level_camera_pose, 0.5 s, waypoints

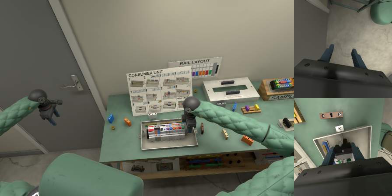R 161 927 596, 0 100 0, 4 0 -100, 49. L -660 860 662, 0 100 0, 4 0 -100, 56. Camera 992, -7 73 68, 100 10 0
R540732399500600500504500400049 L335715416500600500504500400056

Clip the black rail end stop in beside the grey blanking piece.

R540740399500600500504500400039
